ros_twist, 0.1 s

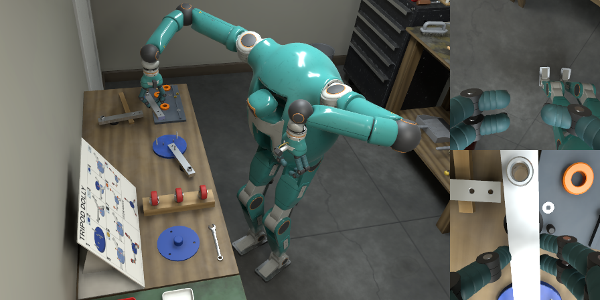R 405 -398 103, 1 0 -100, -98 18 -1, 23, tips 0 -20 145, 12 19 146, -12 19 146. L 309 304 213, 0 0 -100, 0 -100 0, 26, tips 0 23 129, 12 -21 131, -12 -21 131. Base. Camera 1143 955 1187, -49 -57 -66, -79 61 5

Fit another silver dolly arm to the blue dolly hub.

right_twist: {linear: {x: -0.095, y: 0.177, z: -0.001}, angular: {x: 0.06, y: -0.02, z: -1.46}}
right_gripper: {position: 0.008}
right_thumb: {thumb_x: 0.000, thumb_y: 0.000, thumb_z: 0.000}
right_index: {index_x: 0.000, index_y: 0.000, index_z: 0.000}
right_middle: {middle_x: 0.000, middle_y: 0.000, middle_z: 0.000}
left_twist: {linear: {x: 0.000, y: 0.000, z: 0.000}, angular: {x: 0.00, y: 0.00, z: 0.00}}
left_gripper: {position: 0.026}
left_thumb: {thumb_x: 0.000, thumb_y: 0.000, thumb_z: 0.000}
left_index: {index_x: 0.000, index_y: 0.000, index_z: 0.000}
left_middle: {middle_x: 0.000, middle_y: 0.000, middle_z: 0.000}
cmd_vel: {linear: {x: 0.000, y: 0.000}, angular: {z: 0.00}}
